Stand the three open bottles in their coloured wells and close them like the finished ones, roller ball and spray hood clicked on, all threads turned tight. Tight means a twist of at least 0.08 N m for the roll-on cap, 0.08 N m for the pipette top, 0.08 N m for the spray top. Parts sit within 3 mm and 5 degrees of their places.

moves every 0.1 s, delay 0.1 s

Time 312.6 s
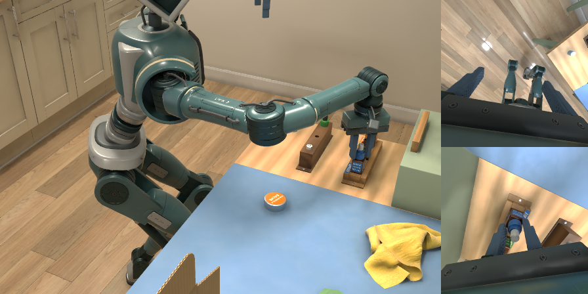C533 R596704550501600501404501474031e529659514 L536650676500600500514500401110e480610725

R500500500500495500500
hold
hold
hold
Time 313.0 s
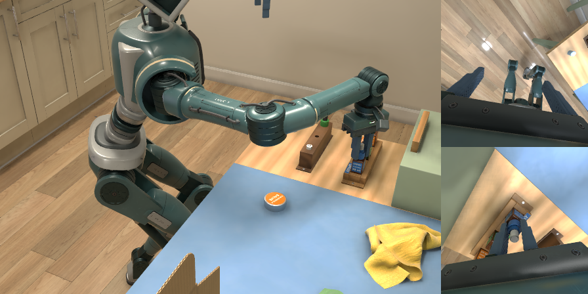C533 R596704550500600501409500458023e529659515 L536650676500600500514500401110e480610725

R500500500500512500500
R500500500500534500500
R500501500500548500500
R500501500500552500500e498497499
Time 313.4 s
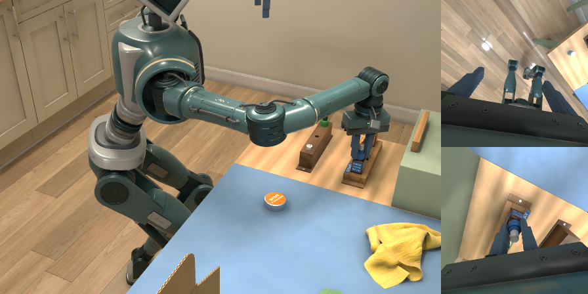C533 R596704550500600501401500490023e529659514 L536650676500600500514500401110e480610725

R500501500500554500500
R500501501500554500500
R500501501500554500500
R500501501500553500500
